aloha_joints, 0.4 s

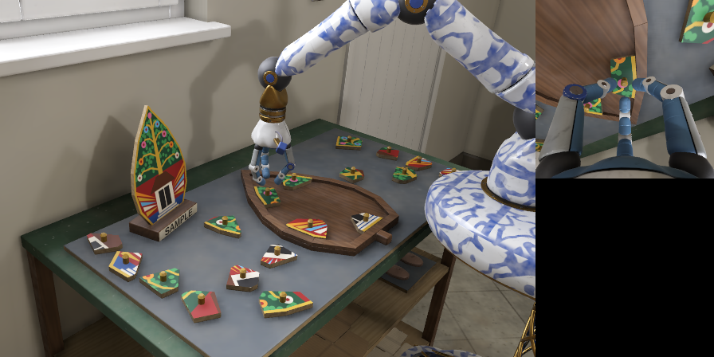R joints -25 49 -1 82 1 50 -1, 556 225 88, 0 -1 -100, 91 42 -1, 27, tips 0 -22 147, 18 11 146, -18 11 146. Torso joints 509. Base. Camera -149 1094 653, 56 -69 -45, -75 -65 6
[-0.437, 0.853, -0.015, 1.429, 0.009, 0.864, -0.012, 0.19, 0.000, -0.022, 0.147, 0.018, 0.011, 0.146, -0.018, 0.011, 0.146, 0.509, 0.000, 0.000, 0.000]

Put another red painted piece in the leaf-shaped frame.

[-0.610, 0.788, -0.041, 1.551, 0.035, 0.811, 0.123, 0.12, 0.000, -0.020, 0.146, 0.016, 0.010, 0.146, -0.016, 0.009, 0.146, 0.509, 0.000, 0.000, 0.000]
